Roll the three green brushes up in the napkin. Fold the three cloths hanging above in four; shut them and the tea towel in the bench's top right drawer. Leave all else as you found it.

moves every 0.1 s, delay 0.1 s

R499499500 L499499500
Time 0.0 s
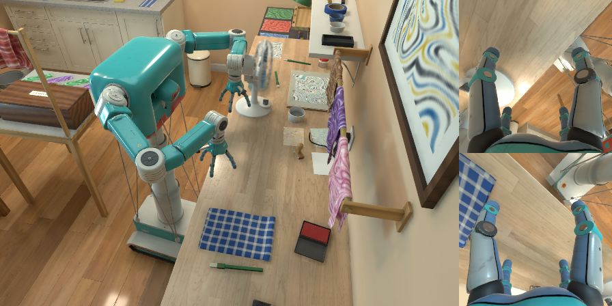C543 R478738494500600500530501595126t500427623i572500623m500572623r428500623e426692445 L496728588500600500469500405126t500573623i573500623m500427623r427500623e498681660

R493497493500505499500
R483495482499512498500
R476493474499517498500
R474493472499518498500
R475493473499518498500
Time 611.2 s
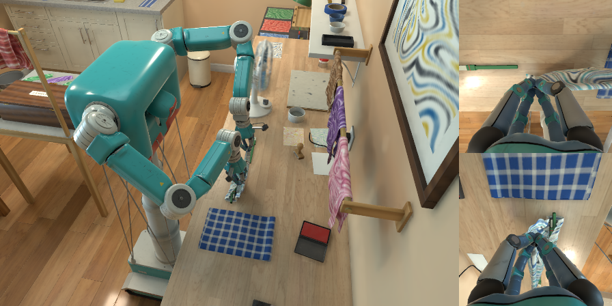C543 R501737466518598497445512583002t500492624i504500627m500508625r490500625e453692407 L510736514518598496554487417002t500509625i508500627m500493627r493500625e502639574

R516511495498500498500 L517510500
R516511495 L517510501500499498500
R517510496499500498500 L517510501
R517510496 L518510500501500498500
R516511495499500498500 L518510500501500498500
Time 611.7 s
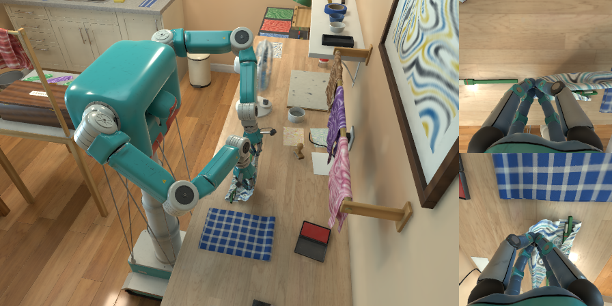C543 R510742465521598497446514583002t500492624i504500627m500508625r490500625e454692410 L520742513520598495554485417002t500509625i508500627m500493627r493500625e503645573

R516511494 L517511500500500498500
R516510495499501498500 L517511500500500498500e499509494
R515510495 L517510501500500497500
R514511495498500498500 L515510501
R512513495498500498500 L513512501500499498500
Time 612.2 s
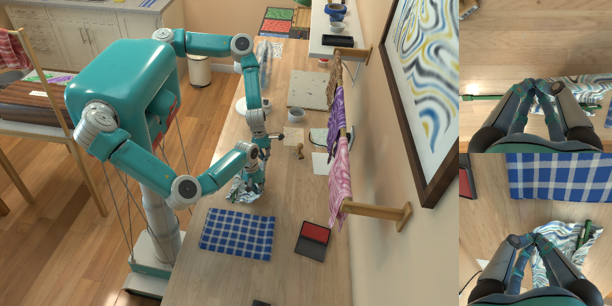C543 R519748464523597496446516583002t500492624i504500627m500508625r490500624e456690415 L529748512523597495553483417002t500509625i508500627m500493627r493500625e503650569

R512511495499500498500 L514510500500499497500
R512511495499500498500 L513510501500500497500
R511510495499501498500m500480487 L512510501
R511510495499501498500e502505507 L512510501500500498500
R512511495499500498500 L513511501500500497500
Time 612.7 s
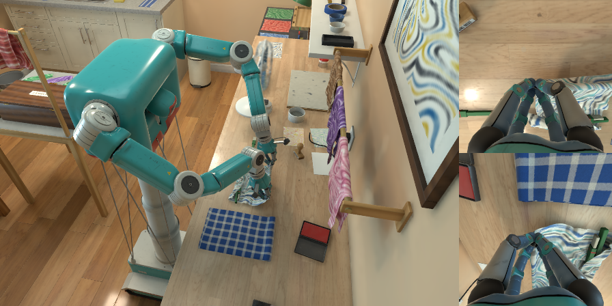C543 R526754462526596495447519583002t500492624i504500627m500508625r490500624e457691419 L536754510526596494553481417002t500509625i508500627m500493627r493500625e502656566

R512511495498500497500 L513511501500500497500
R512509495 L513509501500499497500
R511510495499500498500 L512510501
R511511495499500498500 L512510501500500498500
R511511495499501498500 L512510501500500497500
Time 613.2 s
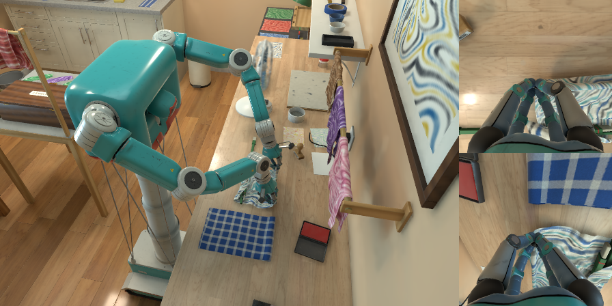C543 R533760461530595495447521582002t500492624i504500627m500508625r490500624e459692425 L542760509530595494552478418002t500509625i508500627m500493627r493500625e501663563

R511510495499501498500 L512510501500500497500
R510510495499500497500 L511510501500500497500
R509509496498500497500 L509509502
R507509496 L508508502500499497500
R506508496499501498500 L507508502500499497500
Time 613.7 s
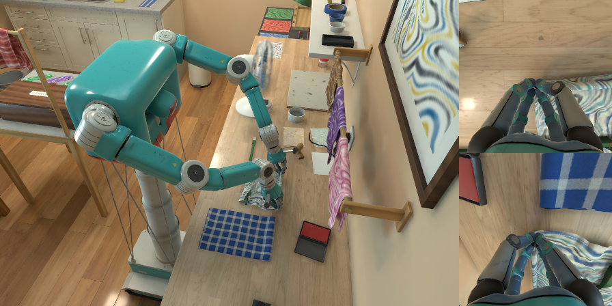C543 R539765460534594494448524582002t500492624i504500627m500508625r490500624e460691433 L548765508533594493551475417002t500509625i508500627m500493627r493500625e498670560

R504508496499501497500 L505508502500500497500
R502504496 L503504502
hold
hold
hold
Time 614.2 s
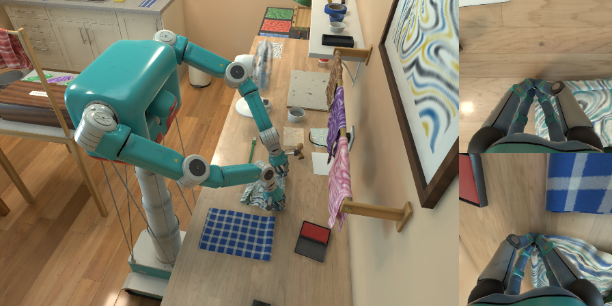C543 R542768460537593493449526582002t500492624i504500627m500508625r490500624e460691437 L551768508537593492550473418002t500509625i508500627m500493627r493500625e497673558

hold
L500499503
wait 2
Rt500512493i481500488m500483489r518500489 Lt500487492i478500487m500520487r517500488
R499499496t500503496i495500494m500494494r507500494 L501499503t500496496i491500493m500507493r505500494
Rt500493499i509500496m500506498r496500498 Lt500506498i505500496m500493496r493500497
R500499496t500491499i516500499m500509499r493500499 L501498503t500508499i509500497m500489497r490500499
Rt500490500i514500497m500510500r491500500 Lt500509500i510500498m500488498r489500500
R500497501t500495500i509500499m500507500r494500501 L500498501t500505500r493500500
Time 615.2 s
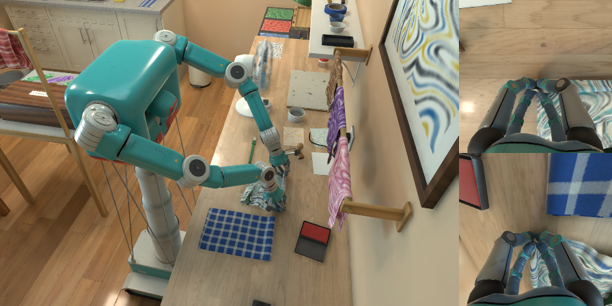C543 R542768458537593492450527582012t500487623i510500624m500512623r488500622e460691437 L551768509537593493550473418011t500514623i511500623m500489623r489500622e497673558

R500496501i503500499m500503500 L500497500t500501500i503500500m500497500r497500500
R500495500t500499500i502500500m500502500r498500500 L500496500t500501500i502500500m500498501r498500500
R500494500t500494500i506500500m500506500r493500500 L500493500t500506500i507500500m500494500r493500500
R500491500500500501500 L500491500500500501500m500494500
R500488500500500502500 L500488500500500502500m500495500
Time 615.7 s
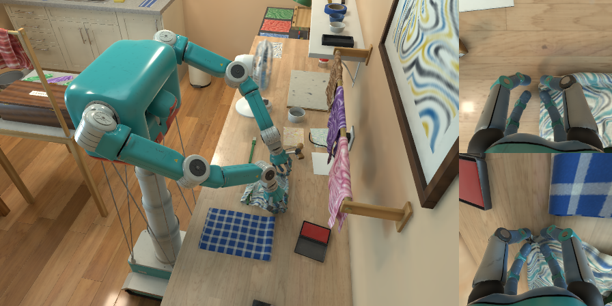C543 R543767458537593493450527582027t500480623i520500623m500520623r480500623e461691437 L552767509537593493550473418027t500520623i520500623m500480623r480500623e497672558

R500487499 L499487501
R496487499500500501500 L497486502501500501500
R491486500501500502500t500499500i501500500m500501500r499500500 L492485502501500502500t500501500i501500500m500499500r499500500
R482485501501500504500t500496500i504500500m500504500r496500500 L483483503501500503500t500504500i504500500m500496500r496500500
R472483501501500506500t500496500m500504500 L473481505501500504500t500504500e507473514
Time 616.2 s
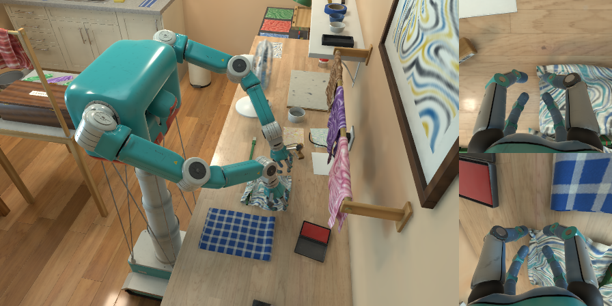C543 R541761458534594493449524582035t500476623i525500623m500524623r475500623e461689431 L551761509534594493551476417036t500525623i525500623m500475623r475500623e499667561

R462482501502500508500 L464479508501500506500e507470517
R455481502502500510500 L457477509501500507500e506470518
R452483502502500510500 L454479509501500506500
R452485503502500509500 L454481509502500506500
R452490503502500510500 L454486508501500505500
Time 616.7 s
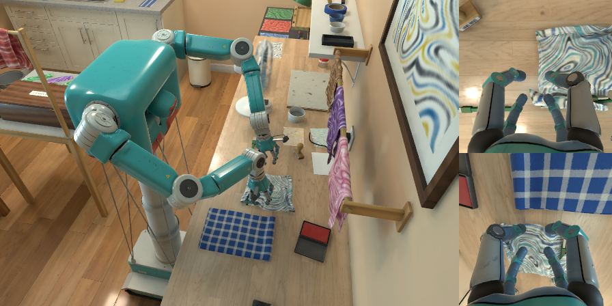C543 R521752459520598496446515583043t500472623i528500623m500528623r472500623e456692415 L532750513525597495553482417043t500528623i529500623m500472623r472500623e503652570

R453494503502500510500 L453490507
R454499503502500510500 L453495507
R454503504502500510500 L454498507e500497500
R465503503502500507500 L465499505
R484501502 L484498502
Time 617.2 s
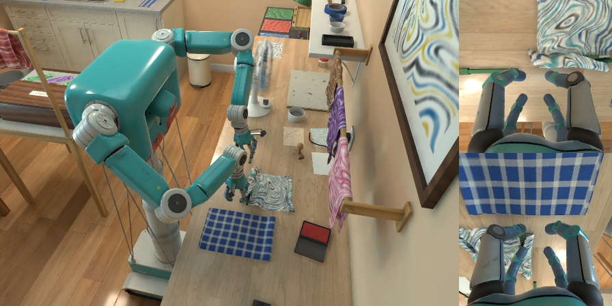C543 R496751461503600499445502583043t500472623i528500623m500528623r471500623e448697406 L507746517521598495554485417043t500528623i529500623m500472623r472500623e503646574

hold
hold
L500499500
hold
Rm500499500r501500500 L500500500501500501500t500495500i496500500m500505500r504500500
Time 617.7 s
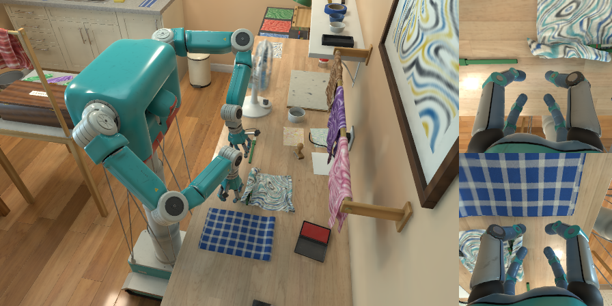C543 R492751461500600500445500583043t500472623i528500623m500528623r471500623e446697405 L503746518521598496554485417043t500528623i529500623m500472623r472500623e503646574

R502500502t500504499i494500498m500494498r507500498 L507506501501500503500
R504502504t500500501i500500501m500499500r501500500 L514511502501500505500t500498500i498500500m500502500r502500500
R505503505t500504499i494500499m500494498r506500498 L518514503501500505500t500496499i494500499m500505499r506500499
R505502506t500500501i501500501m500501501r500500501 L518514502501500505500t500499500i500500501m500501500r499500500
R505502505r498500501 L517514502501500505500t500496499i494500498m500506498r506500498
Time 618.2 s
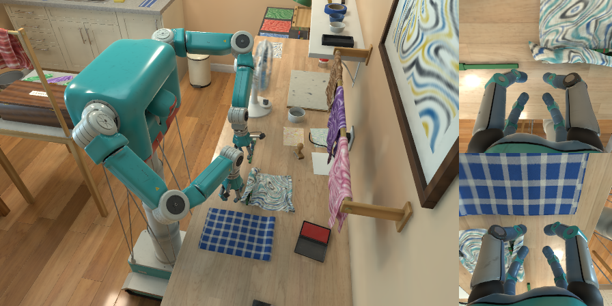C543 R493753462500600500445500583038t500473623i526500623m500525622r475500622e447697407 L508751518515599497554490417035t500524623i525500623m500476623r475500623e503649574

R505502505 L517513502501500505500t500501501i500500501m500499501r500500501
R505502505 L517513502501500505500
R505502505 L517513502500500505500i502500501r498500501
R504502504 L515513502501500506500t500501500m500499500
R503502504 L513512502501500505500
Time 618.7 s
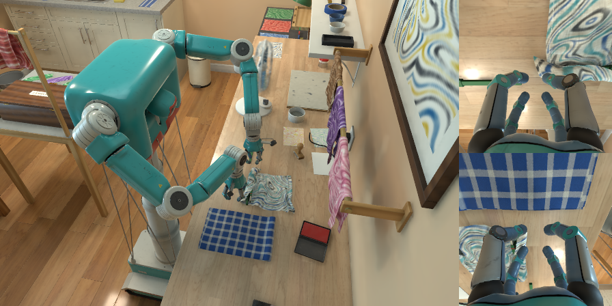C543 R496754465500600500445500583039t500473624i526500623m500526623r473500623e449697411 L518759519505600499555497417033t500523623i523500623m500477623r477500623e502657573

R503502504 L509510502
R502501504 L505509501
R502501503 L503508500500500500500
R501502502 L501508500
R501502503 L500508500
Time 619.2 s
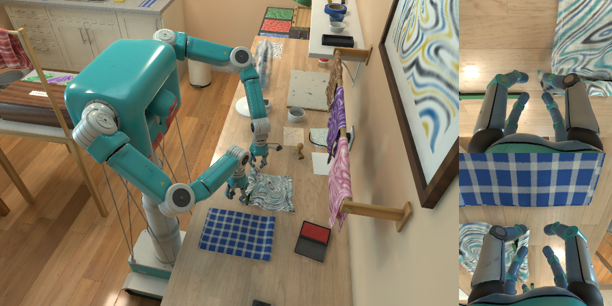C543 R498756467500600500445500583039t500473624i526500623m500526623r473500623e450698413 L522765520500600500555500417034t500524623i524500623m500477623r476500623e501664571

R501501503 L500508500
R501501503 L500508500
R501501502 L499507500
L500506501
Lr497500503
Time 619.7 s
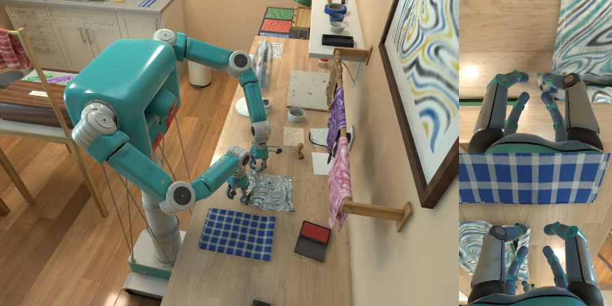C543 R499757468500600500445500583039t500473624i526500623m500526623r473500623e451698415 L522769519500600500555500417034t500524623i524500623m500476623r478500621e500667570

hold
Lr496500504
Lr495500504
Lr495500505
R501500501 Lr494500505
Lr493500505
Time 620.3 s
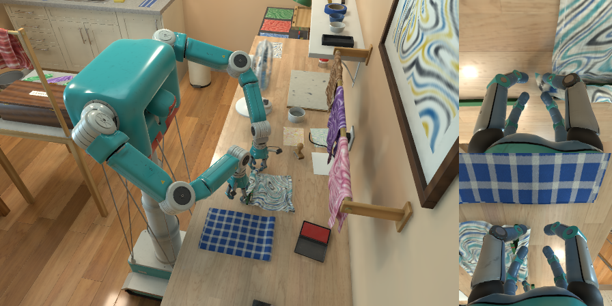C543 R499757468500600500445500583039t500473624i526500623m500526623r473500623e451698415 L522769519499600499555500417034t500524623i524500623m500476623r479500621e500668570

hold
R501499500 Lr492500505
hold
Lr491500505
hold
Lr490500504
Lr489500504
hold
Lt500495500i494500500m500505500r502500502
Lr503500501
Lt500495500i494500500m500505500r504500501
